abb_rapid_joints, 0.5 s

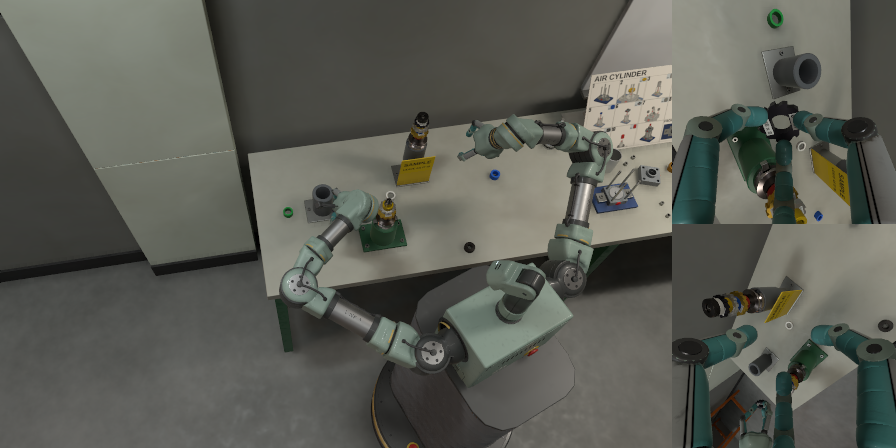R joints 118 45 -76 111 -132 130 37, 489 -219 1209, 48 0 -88, -84 29 -46, 59, tips 0 -38 146, 33 19 146, -32 19 146. L joints 103 40 -91 111 -136 98 44, 575 167 1042, 51 -4 -86, 86 4 51, 31, tips 0 19 144, 23 -13 145, -21 -12 145. Torso joints 333. Base. Camera -209 660 2692, 40 -24 -88, -49 -87 2
T_ROB_R: MoveAbsJ [118.2,45.0,-75.6,111.2,-132.4,129.6,36.6], vmax, fine, tool0;
T_ROB_R: g_MoveTo 59.1;
T_ROB_R: Set_thumb [0.0,-37.5,146.4];
T_ROB_R: Set_index [32.6,19.1,146.1];
T_ROB_R: Set_middle [-32.4,18.5,146.3];
T_ROB_L: MoveAbsJ [103.0,40.1,-90.7,110.6,-136.2,97.5,43.9], vmax, fine, tool0;
T_ROB_L: g_MoveTo 30.7;
T_ROB_L: Set_thumb [0.0,19.0,144.1];
T_ROB_L: Set_index [23.1,-13.3,145.0];
T_ROB_L: Set_middle [-21.1,-12.3,144.8];
Set_torso [332.6];
Set_base [0.0,0.0,0.0];

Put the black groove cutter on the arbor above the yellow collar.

T_ROB_R: MoveAbsJ [118.2,45.0,-75.6,111.3,-132.4,129.6,36.6], vmax, fine, tool0;
T_ROB_R: g_MoveTo 59.2;
T_ROB_R: Set_thumb [0.0,-37.6,146.3];
T_ROB_R: Set_index [32.6,19.3,146.0];
T_ROB_R: Set_middle [-31.8,18.2,146.3];
T_ROB_L: MoveAbsJ [113.7,17.6,-91.7,82.2,-111.2,117.9,23.5], vmax, fine, tool0;
T_ROB_L: g_MoveTo 15.5;
T_ROB_L: Set_thumb [0.0,2.3,135.4];
T_ROB_L: Set_index [-1.4,0.6,131.5];
T_ROB_L: Set_middle [2.4,1.6,131.1];
Set_base [0.1,0.1,0.0];
